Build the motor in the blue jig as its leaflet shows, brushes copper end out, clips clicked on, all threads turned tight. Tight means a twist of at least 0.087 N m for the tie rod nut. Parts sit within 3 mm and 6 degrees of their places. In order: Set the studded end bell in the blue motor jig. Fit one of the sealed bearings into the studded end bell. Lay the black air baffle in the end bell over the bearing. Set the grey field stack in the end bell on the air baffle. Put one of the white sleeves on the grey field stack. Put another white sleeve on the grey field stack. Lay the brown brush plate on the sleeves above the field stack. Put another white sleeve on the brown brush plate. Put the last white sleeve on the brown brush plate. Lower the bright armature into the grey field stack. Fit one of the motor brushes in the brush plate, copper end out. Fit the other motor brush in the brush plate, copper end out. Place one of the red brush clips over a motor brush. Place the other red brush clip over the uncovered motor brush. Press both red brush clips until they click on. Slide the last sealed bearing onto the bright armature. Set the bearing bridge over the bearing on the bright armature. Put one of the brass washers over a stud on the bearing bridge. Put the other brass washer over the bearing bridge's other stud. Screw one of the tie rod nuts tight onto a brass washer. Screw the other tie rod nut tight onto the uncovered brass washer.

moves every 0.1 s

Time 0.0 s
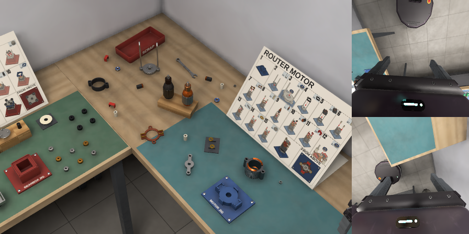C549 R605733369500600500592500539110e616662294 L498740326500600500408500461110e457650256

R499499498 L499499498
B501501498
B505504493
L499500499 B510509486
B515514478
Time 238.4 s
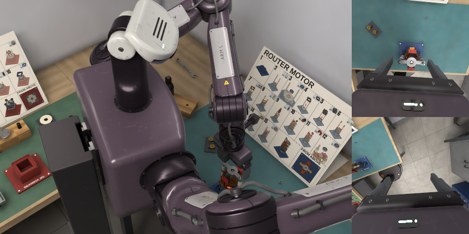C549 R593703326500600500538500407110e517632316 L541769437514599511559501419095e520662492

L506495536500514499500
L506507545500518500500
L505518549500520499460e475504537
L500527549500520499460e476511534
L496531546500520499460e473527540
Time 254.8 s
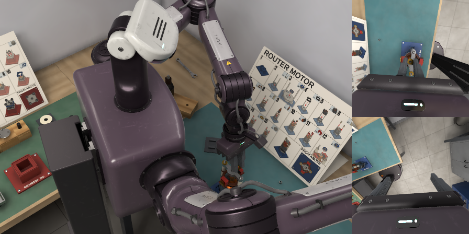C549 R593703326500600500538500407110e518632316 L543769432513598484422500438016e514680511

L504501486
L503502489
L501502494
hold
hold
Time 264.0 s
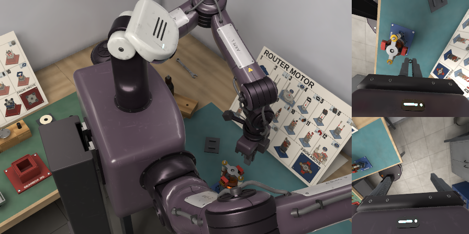C549 R593703326500600500538500407110e517632316 L551769441501600500559500580009e519673502

L484484496500477501500e496488501
L489490498500486501500e498496501
L495495500500493500500
hold
hold
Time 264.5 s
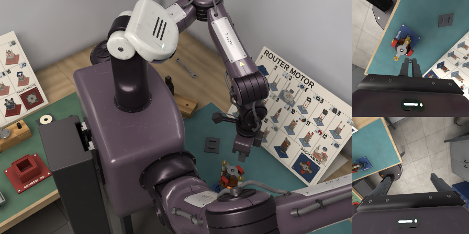C549 R593703326500600500538500407110e518632316 L547765440500600500538500593009e517670503

hold
L491501501
L482503502
L475506504
L471508504
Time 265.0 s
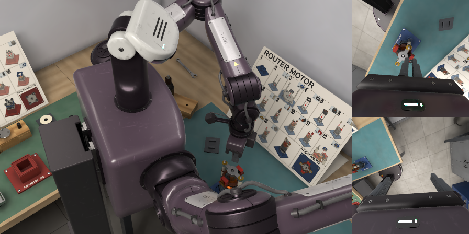C549 R593703326500600500538500407110e517632316 L542766440501600500538500593009e516671506

L477507504
L487505502
L494503501
hold
hold
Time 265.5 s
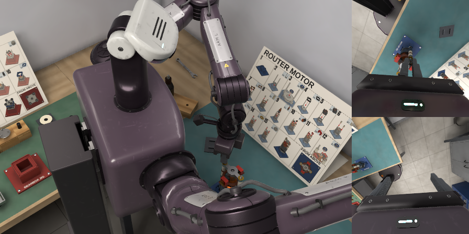C549 R593703326500600500538500407110e518632316 L534769441500600500538500593009e515673508

hold
hold
hold
L498500500
L499502500
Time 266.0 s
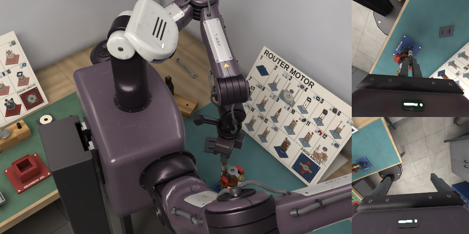C549 R593703326500600500538500407110e517632316 L534769441500600500538500593009e515673508

L499504500500501500500
L499505501
L498505501
L498504501
L498503501
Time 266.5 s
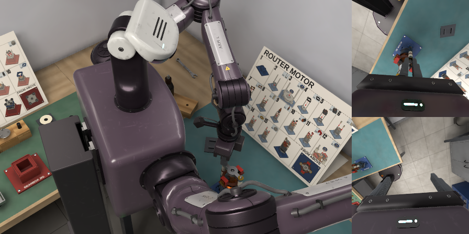C549 R593703326500600500538500407110e518632316 L534771441500600500539500592009e516674507

L498499501
hold
hold
hold
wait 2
L498499501500524500500
